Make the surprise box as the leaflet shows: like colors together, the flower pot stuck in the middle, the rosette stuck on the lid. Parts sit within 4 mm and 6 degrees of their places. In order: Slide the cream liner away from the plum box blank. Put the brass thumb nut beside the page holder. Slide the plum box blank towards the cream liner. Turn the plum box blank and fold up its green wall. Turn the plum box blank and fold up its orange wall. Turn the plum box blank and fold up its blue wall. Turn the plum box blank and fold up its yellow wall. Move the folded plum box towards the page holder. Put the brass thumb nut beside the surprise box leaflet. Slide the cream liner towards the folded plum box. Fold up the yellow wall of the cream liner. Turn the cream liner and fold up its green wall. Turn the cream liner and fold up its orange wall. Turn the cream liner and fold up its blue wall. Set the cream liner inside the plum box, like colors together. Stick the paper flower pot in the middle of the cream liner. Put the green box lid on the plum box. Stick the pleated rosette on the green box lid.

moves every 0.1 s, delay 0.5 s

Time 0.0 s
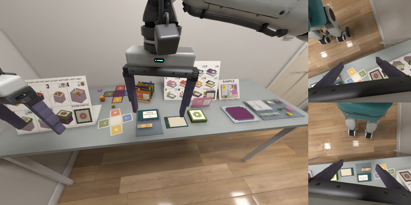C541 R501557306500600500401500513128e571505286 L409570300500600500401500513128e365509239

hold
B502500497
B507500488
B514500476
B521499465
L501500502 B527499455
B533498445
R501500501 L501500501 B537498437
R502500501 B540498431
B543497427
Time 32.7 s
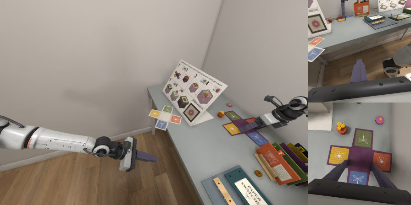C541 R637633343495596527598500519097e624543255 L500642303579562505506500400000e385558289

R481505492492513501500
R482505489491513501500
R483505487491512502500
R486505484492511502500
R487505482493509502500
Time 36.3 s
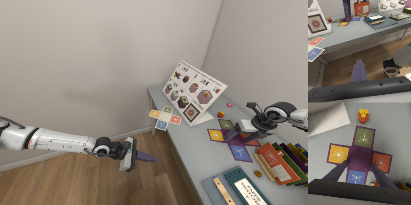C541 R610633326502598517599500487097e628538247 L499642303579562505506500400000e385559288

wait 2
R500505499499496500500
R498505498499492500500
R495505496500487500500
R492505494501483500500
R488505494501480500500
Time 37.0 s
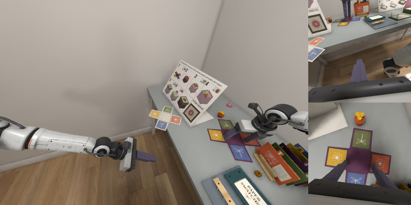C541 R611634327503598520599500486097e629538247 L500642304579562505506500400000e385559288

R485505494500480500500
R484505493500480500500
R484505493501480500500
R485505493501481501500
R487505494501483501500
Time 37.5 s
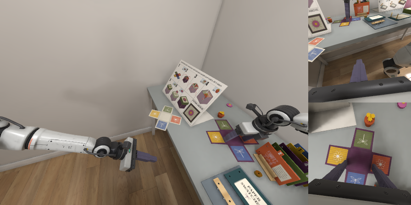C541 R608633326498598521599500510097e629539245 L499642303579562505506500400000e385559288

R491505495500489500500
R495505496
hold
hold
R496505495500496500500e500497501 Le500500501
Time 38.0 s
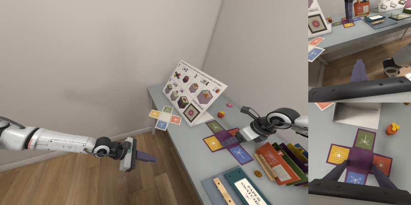C541 R600633324490597522590500543097e630540243 L500642303579562505506500400000e385559288

R493505493500491500500e501498500
R491505491500485500500
R490505489500482500500
R489505489500480500500
R488505491500479500500
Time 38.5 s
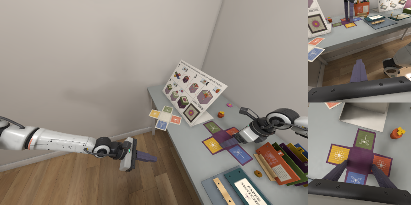C541 R598633323488597522588500548097e630539243 L499642303579562505506500400000e385558288

R486505493500479501500
R483505494500479501500
R479505496500480500500
R476505498500481500500
R475505499500483500500
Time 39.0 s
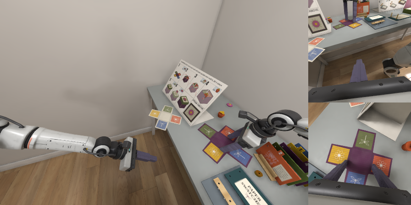C541 R592633319480596517565500576097e630539242 L499641303579562505506500400000e385558288

R477505500500486500500
R484505500500492500500e495499512
R492505500
R496505499
hold
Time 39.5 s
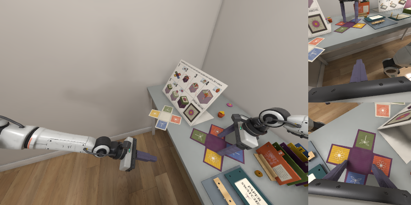C541 R582633319475596511538500593097e628540248 L499641303579562505506500400000e385558288

hold
R494504498500501501500
R489504497500503501500
R484505495500505500500
R478505492500505500500
R473505490
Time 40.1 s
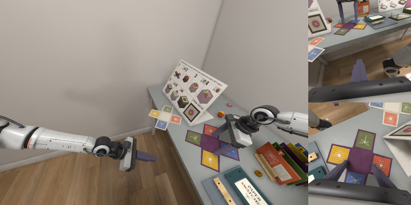C541 R578633319474596509532500595097e627539251 L499641303579562505506500400000e385558288

R470505489
R469505489
R469505489
R470505490e492499514
R472505491500498500500e491498515
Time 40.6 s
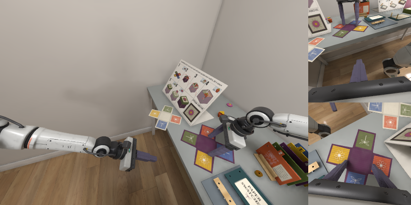C541 R568633317474596511538500593097e626539253 L499641303579562505506500400000e385558288

R474505494500492500500
R477505497500486500500
R482505500500483500500
R487505502500481500500
R490505504500480500500
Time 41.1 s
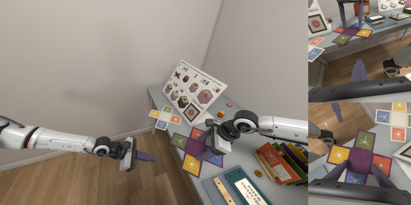C541 R551633312474596510535500594097e622539260 L499642303579562505506500400000e385558288

R493505504500480500500
R495505503500482500500
R497505502500485500500
R499505501500490500500
hold
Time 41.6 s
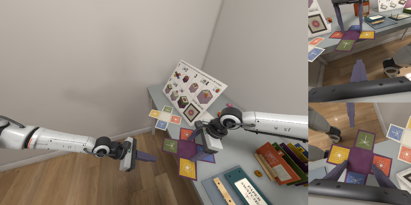C541 R544633313473596502506500600097e616540268 L499642304579562505506500400000e385558288

hold
hold
L508500509e505506503
L516500517e512510507
L520500520500501500500
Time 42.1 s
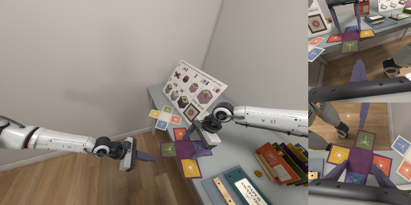C541 R542633314473596496485500599097e613541271 L499642303579562505506500400000e385558288

L518499519501501500500
L509492512
L500483504
L499476502
L504473500
L510472501
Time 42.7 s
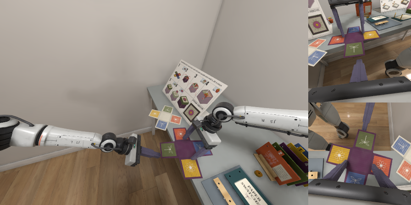C541 R542633314473596496485500599097e613541271 L506641310579562504505500400000e391562292

L515474501e506488508
L520478501e512492511
L524482501e515496512
L527487502
L528492502
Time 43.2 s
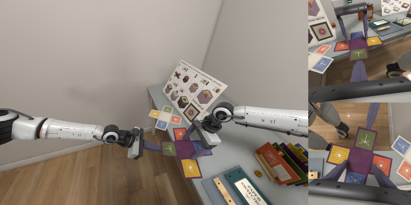C541 R542633314473596496485500599097e613541271 L508630312579562505505501400000e390555294

L527498501
L526502501
L526507502
L526510502
L522511502
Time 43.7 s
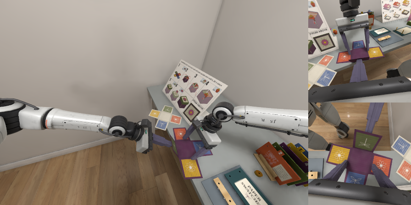C541 R542633314473596496485500599097e613541271 L521620313579562504505500400000e399554300

L516512502e517507504
L514511501
R501503499 L514511501
R503497500 L511511501
R506487500 L507508501
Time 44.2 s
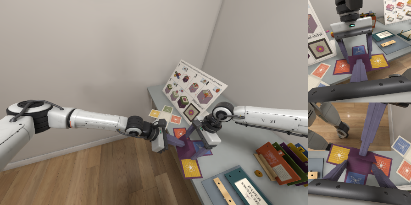C541 R542633314473596496485500599097e613541271 L535622313579562504505500400000e411560304

R507472501e507485492 L503504500
R509464500500502500460e507480491
R508468499497510498460
R505476498494520496460
R502483498494526495500 L500500501
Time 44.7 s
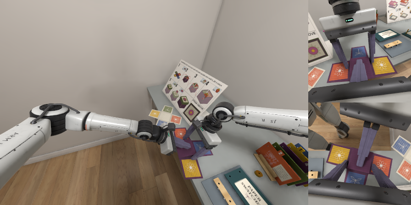C541 R543632314473596496484500599097e614539270 L542628314579562504505500400000e418564305

R500489496494529494460
R500492495494530494469
R500492495495530494500
R499491495495530494500
R499491495496531495500e494486503
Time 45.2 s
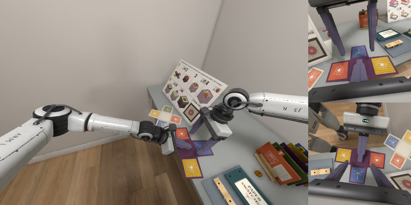C541 R547616314476597496506505600068e616530267 L543629314579562504505500400000e418564305

R500492495496531495500e494484502
R500491495497531495500e493487503
R499491495497531495500
R499491496498531495500
R500492496499530495500
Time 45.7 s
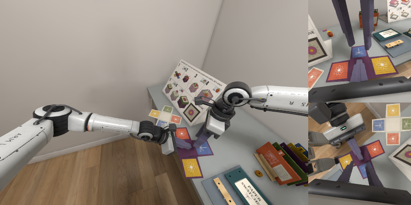C541 R546611311485599498559511580027e614524268 L543629314579562504505500400000e418564305

R500493496499527495500
R500494497499520497500
R500496498500513498500
R500498499500507499500
hold
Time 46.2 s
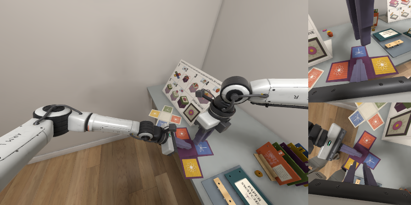C541 R546606309494600499594506532026e610517269 L543629314579562504505500400000e418564305

hold
L499499500
L497491500
L494483500
L486479499
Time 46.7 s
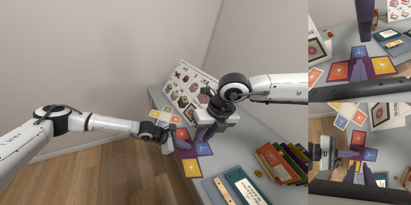C541 R546603307498600500600502505026e609515270 L543629314579562504505500400000e418564305

L476479498
L466484498e468480493
R498500500 L460491498
R491502499 L461500497
R482504499 L463508497
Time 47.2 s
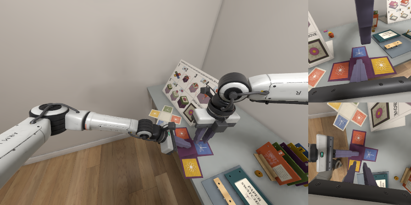C541 R546603307498600500600502505026e609515270 L539623314579562505505501400000e414561305

R470506498e477496518 L459513497
R462507498 L456514498
R466506499 L459517498
R476504499 L467520498
R488502499 L482514498
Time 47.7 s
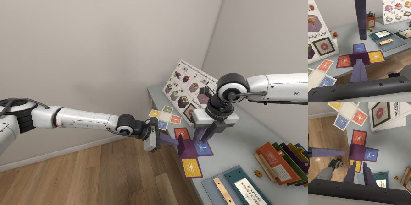C541 R543604307498600500600502505026e606515273 L521619313579562505506501400000e396554298

hold
L500500500
hold
R500501500 L500501500
R503505501 L500506497
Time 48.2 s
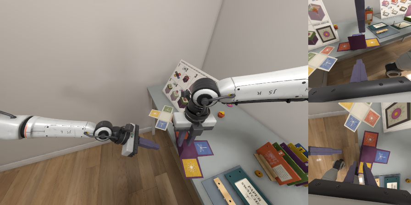C541 R528607306499600500600501505026e594514281 L500628312579561505506500400000e383554287

R506511502500501500500 L500513492e502501502
R506518502 L499521487
R504522501 L499526484
R502518500 L499524485e502514497
R500511500501500500474 L499517490e500514495
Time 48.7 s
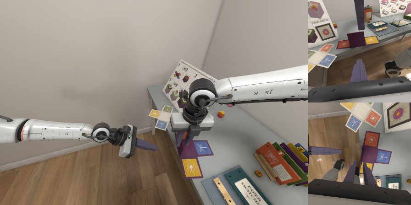C541 R527607306498600500600502505026e595515281 L500629311579562505505501400000e383555287

R500506500 L499508495e499508496
R500502500 Le499503498
hold
hold
R500499499500497500500
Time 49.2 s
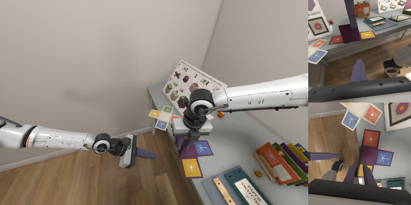C541 R530617307498600500600502504026e595520282 L500640304579561504505500400000e384560286

R500499498500493500500
R501499495500486500500
R504500493500479500500
R507500493500475500500e506499496
R509500493500472500500
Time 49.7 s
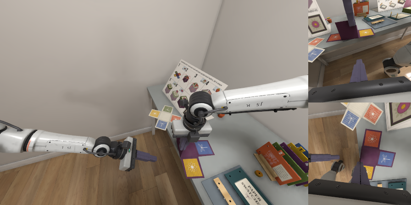C541 R530617307498600501600502505000e595520282 L499641303579562504505500400000e384561286

R510500494500471500500
R510500494500472500500
R511500496500472499500
R512500497500471499500
R512500498499471500500
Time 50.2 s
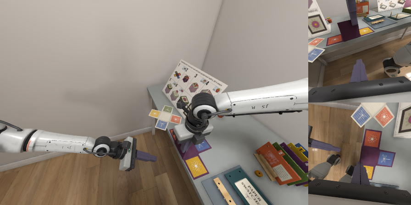C541 R532617304498600500592502539000e598520280 L499641304579562504505500400000e384561286

R512500500499472500500e509499493
R512500501500472500500
R511500503500472500500
R511500504500473500500
R510501504500476500500
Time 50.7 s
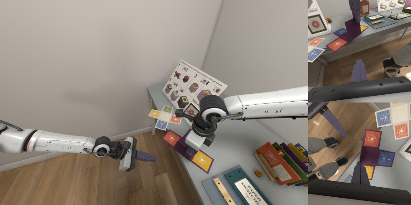C541 R538617301499600499553501585000e604522277 L499642303579562504505500400000e384561286

R507501503500482500500
R504500502500488500500
R502500501500494500500
hold
hold
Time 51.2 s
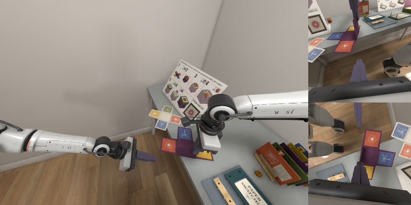C541 R544617303499600499509502600000e608523273 L499641303579562504505500400000e384561286

L510500501499500500500
L519500501
L521501500
L519499501500499500500
L510491501
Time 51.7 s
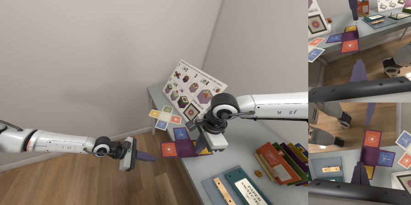C541 R546617303499600498494502600000e609523273 L499641304579562504505500400000e384561286

L501483500
L500476500
L504472500
L510472501
L515474501e507494509
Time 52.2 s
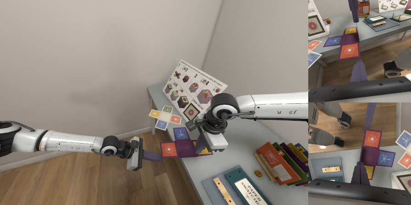C541 R546617303499600498494502600000e609523273 L508640304579562504506499400000e389566288

L520477501e512497512
L523482502e517501513
L527487504
L528492506
L527497507
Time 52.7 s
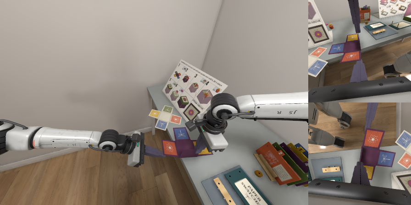C541 R546617303499600498494502600000e609523273 L511627304579562505506500400000e388562289

L525502507
L525506507
L525510507
L521512509e522505508
L516511512
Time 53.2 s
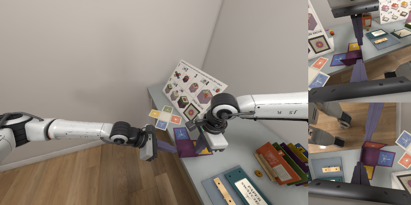C541 R546617303499600498494502600000e609523273 L525620306579562504506499400000e399565297

L513510513
R500500500500500500518 L512511511
L510510506
L507509501
R500499500 L503505500
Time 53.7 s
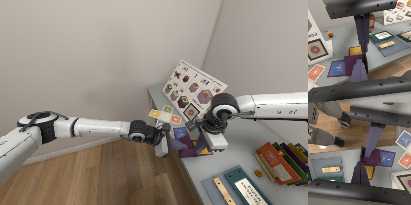C541 R546617303500600498494502600000e609523273 L538624311579562504506499400000e412568301

R500497500
R500490500
R500482500500501500508e500488496
R500476500500504500500
R500476501500509500500
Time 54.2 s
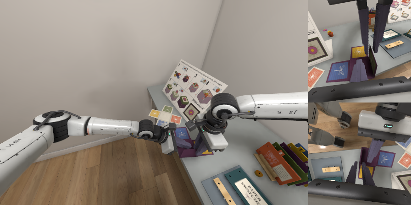C541 R546617303500600498494502600018e609523273 L543629314579562504506499400000e417570302

R500483502500519500500
R501491503500527499500
R501496503500530499500
R501498504500531500500e499494499
R500499504500531500500
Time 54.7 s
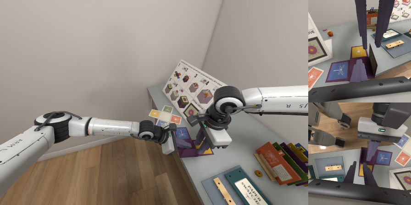C541 R546609303499600499499501600026e610518270 L543629314579562504506500400000e417570302

R500499503500531500500
R501499503500531500500 L501500500
R501499503500532500500
R501499503500532500500
R500498503500531500500e498493499 L499499500
